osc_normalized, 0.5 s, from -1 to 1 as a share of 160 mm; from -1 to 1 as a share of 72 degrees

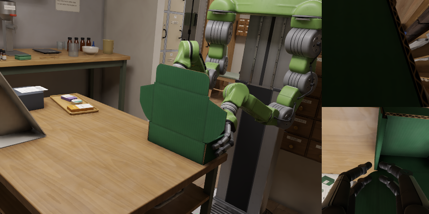R 608 -90 965, 58 3 -81, -10 99 -4, 15, tips 19 -15 147, 18 17 147, -18 16 147, -18 -16 147. L 611 137 904, 82 17 -55, -9 98 17, 20, tips 19 18 146, 18 -18 147, -18 -18 147, -18 18 147. Base. Camera 1355 527 1277, -74 -61 -30, -65 75 9

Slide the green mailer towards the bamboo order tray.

[-0.032, 0.001, 0.051, 0.015, 0.059, -0.007, 0.72, 0.000, -0.030, -0.003, 0.000, 0.023, -0.005, 0.000, 0.029, -0.005, 0.000, -0.028, -0.005, 0.000, 0.000, 0.000, 0.000, 0.000, 0.000, 0.69, 0.000, 0.000, 0.000, 0.000, 0.000, 0.000, 0.000, 0.000, 0.000, 0.000, 0.000, 0.000, 0.000, 0.000, 0.000]
